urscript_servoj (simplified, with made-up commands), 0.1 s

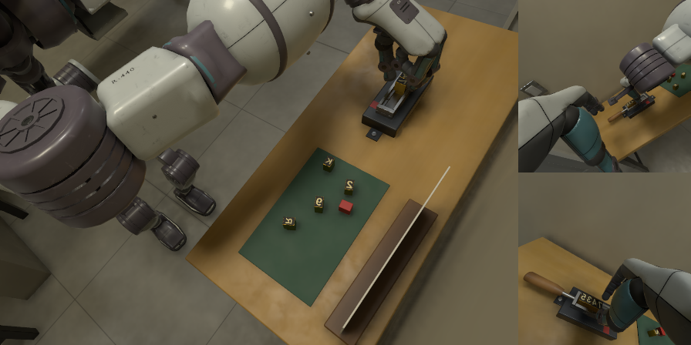R joints 136 -14 -92 77 62 -89 94, 706 396 80, 3 1 -100, 100 -5 3, 11, tips 21 37 153, 23 80 155, 9 56 79. L joints 85 108 -26 120 100 -71 22, 538 527 253, 0 0 -100, -100 0 0, 119, tips 21 14 152, 30 -128 154, 6 -130 154. Torso joints 285. Camera 851 -45 582, -41 26 -87, 76 62 -18
right: servoj([2.3742, -0.2401, -1.6130, 1.3359, 1.0863, -1.5600, 1.6377])
right: rq_move(232)
right: set_thumb([0.021, 0.037, 0.153])
right: set_index([0.023, 0.080, 0.155])
right: set_middle([0.009, 0.056, 0.079])
left: servoj([1.4919, 1.8863, -0.4469, 2.0860, 1.7443, -1.2372, 0.3815])
left: rq_move(0)
left: set_thumb([0.021, 0.014, 0.152])
left: set_index([0.030, -0.128, 0.154])
left: set_middle([0.006, -0.130, 0.154])
set_torso([0.285])

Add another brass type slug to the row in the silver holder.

right: servoj([2.3728, -0.1193, -1.6000, 1.4696, 1.0803, -1.5272, 1.5827])
right: rq_move(227)
right: set_thumb([0.021, 0.035, 0.153])
right: set_index([0.023, 0.081, 0.155])
right: set_middle([0.009, 0.057, 0.083])
left: servoj([1.4867, 1.8827, -0.4474, 2.0901, 1.7370, -1.2363, 0.3873])
left: set_index([0.030, -0.129, 0.154])
set_torso([0.289])
